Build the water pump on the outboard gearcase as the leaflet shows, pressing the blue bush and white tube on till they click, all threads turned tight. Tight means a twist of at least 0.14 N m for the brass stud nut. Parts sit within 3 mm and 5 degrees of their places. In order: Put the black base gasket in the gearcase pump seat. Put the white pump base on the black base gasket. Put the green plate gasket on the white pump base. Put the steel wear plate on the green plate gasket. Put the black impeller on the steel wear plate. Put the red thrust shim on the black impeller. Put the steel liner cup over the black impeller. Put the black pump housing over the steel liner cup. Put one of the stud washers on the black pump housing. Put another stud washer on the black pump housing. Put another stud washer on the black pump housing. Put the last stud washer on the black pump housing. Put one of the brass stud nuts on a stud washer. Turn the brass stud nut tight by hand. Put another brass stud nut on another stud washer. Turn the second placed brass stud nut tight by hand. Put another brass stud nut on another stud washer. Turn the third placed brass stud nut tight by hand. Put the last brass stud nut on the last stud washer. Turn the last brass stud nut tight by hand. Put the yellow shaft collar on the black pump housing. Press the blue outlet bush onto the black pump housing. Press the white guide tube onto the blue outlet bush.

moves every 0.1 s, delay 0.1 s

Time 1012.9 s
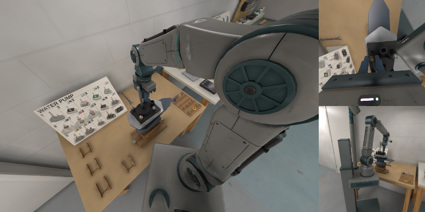C555 R482609337493599492576500435019e534518275 E509555

R501499500500443500500
R500500500500442500500
R500500500500442500500e493502504
R500500500500443500500
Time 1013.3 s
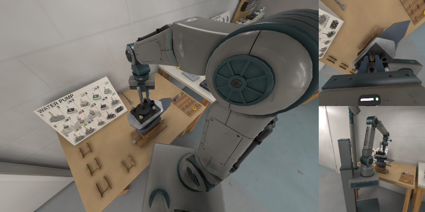C555 R482609337501599490599500513019e532519278 E509555

R500500499500443500500
R501500500500446499500
R501500500500466499500
R500500500500487500500
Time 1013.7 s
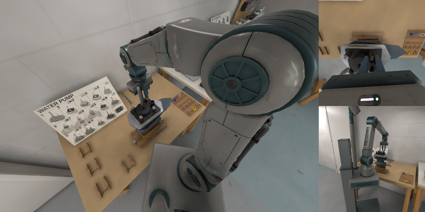C555 R482609337509599494561499579019e530519278 E509555

hold
hold
R500500500500524500490
R500500500500547500500
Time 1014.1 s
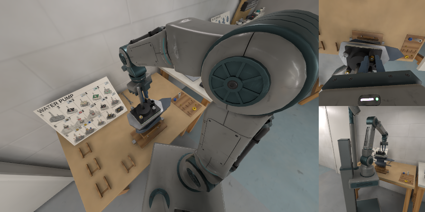C555 R482609337509599494560499580019e530519278 E509555

R500500500500557500500
R500500500500557500500
R500500500500557500500
R500500500500558500497
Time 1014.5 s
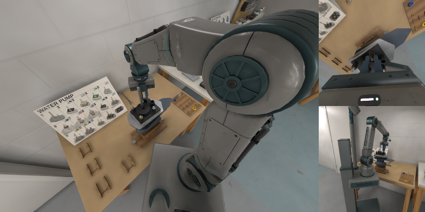C555 R482609337502599490599500511012e531519278 E509555

R500500500500558500497
R500500500500557500500
R500500500500557500500
R500500500500554500500
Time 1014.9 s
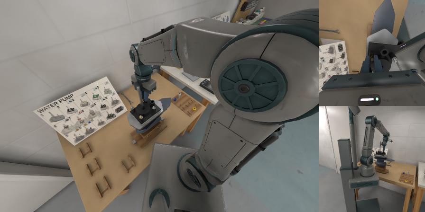C555 R482609337493599492575500434012e533518276 E509555

R500500500500534500500
R500500500500513500500
hold
hold
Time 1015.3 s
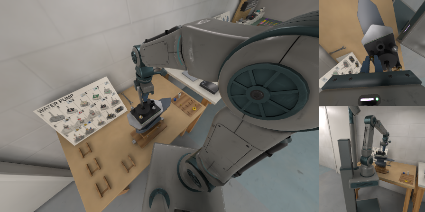C555 R482609337490599496542500409012e534518273 E509555

R500500500500476500507
R500500500500453500500
R500500500500443500500
R501500500500443500500
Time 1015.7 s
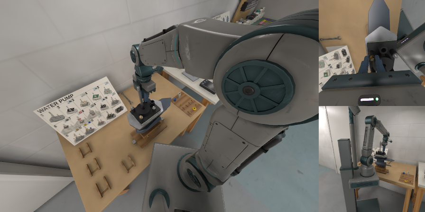C555 R482609337493599492576500435019e533518275 E509555

R501500500500443500500
R500500500500443500500
R500500500500442500500
R500500500500442500500
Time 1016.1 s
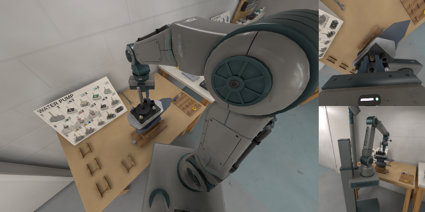C555 R482609337501599490599500512019e531519278 E509555

R501500500500443500500
R501500500500447500500
R500500500500466500500
R500500500500487500500
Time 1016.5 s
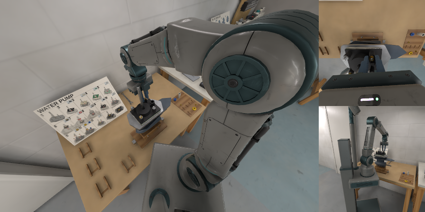C555 R482609337508599494562500579019e531519279 E509555

hold
R500500500500500500500
R500500500500504500490
R500500500500523500500
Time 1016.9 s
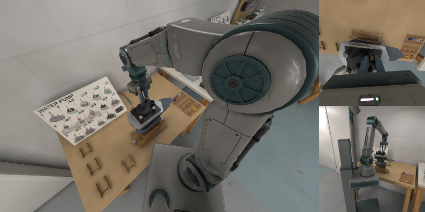C555 R482609338509599494558500582019e531519279 E509555

R500499499500544500500
R500499500500555500500
R500499500500558500500
R500499500500558500500
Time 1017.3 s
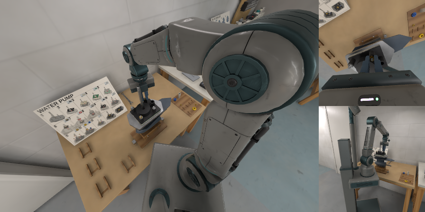C555 R482609337503599490595500532012e531519279 E509555

R500499500500557500500
R500499500500557500500
R500499500500558500500
R500499500500558500500
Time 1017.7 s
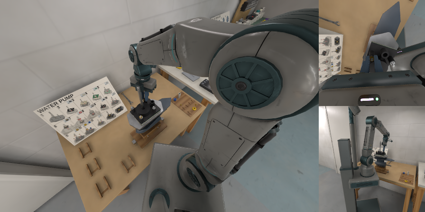C555 R482609337494599491587500451012e532518277 E509555

R500499500500553500500
R500499500500534500500
hold
hold
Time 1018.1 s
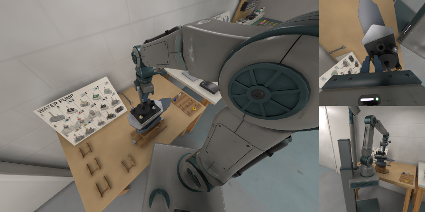C555 R482609337490599496542501409012e534518273 E509555

R500499500500500500500
hold
R500499500500496500510
R500499500500477500507
R501500500500456499500
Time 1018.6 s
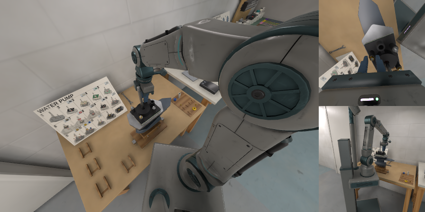C555 R482609337490599496547501412022e534518273 E509555

R501501500500445499500
R500500500500443500500
R500500499499442500500
R500500500500442500500
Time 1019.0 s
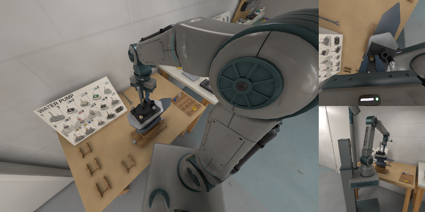C555 R482609337497599490596500471019e533518277 E509555

R500500500500443500500e493501503
R500500500500443500500
R500500500500442500500
R501500501500446500500
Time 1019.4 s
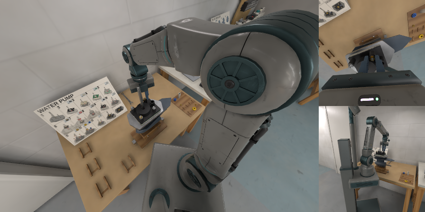C555 R482609337506599491585500552019e530519279 E509555

R501500500500466500500
R500500499500487500500
hold
hold
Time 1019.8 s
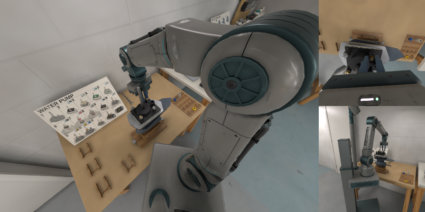C555 R482609337509599494557500582019e530519278 E509555

R500500500500524500490
R500500500500547500500
R500500500500557500500
R500500500500557500500
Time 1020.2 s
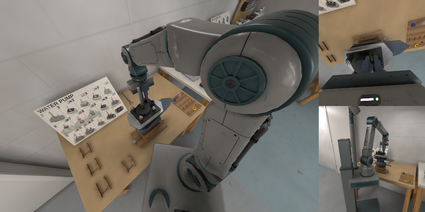C555 R482609337506599491586500551012e530519279 E509555

R500500500500557500500
R500500500500558500500
R500500500500558500500
R500500500500557500500
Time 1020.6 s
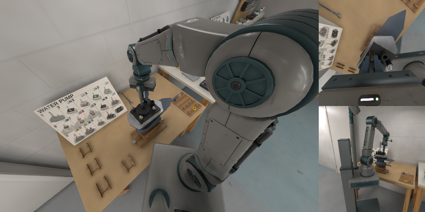C555 R482609337497599490595500469012e531519277 E509555

R500500500500557500500
R501500500500554500500
R501500500500534500500
R501500500500513500500
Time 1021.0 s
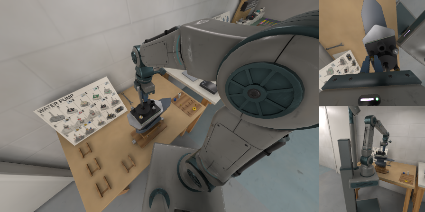C555 R482609337490599496546501411012e534518273 E509555

hold
hold
R501500500500477499510
R501500500500453499507
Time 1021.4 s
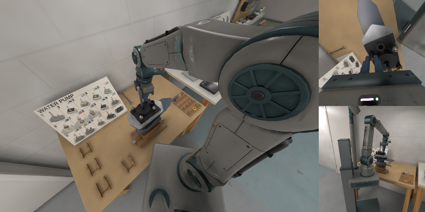C555 R482609337490599496544501410013e534518273 E509555

R500500500499443500500
R500500500499442500500
R500500500500442500500
R500500500500442500500
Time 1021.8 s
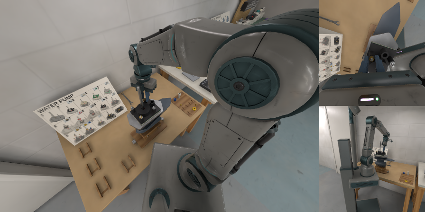C555 R482609337497599490596500471019e532519277 E509555

R500500500500443500500
R500500500500443500500
R500500500500443500500
R500500500500446500500
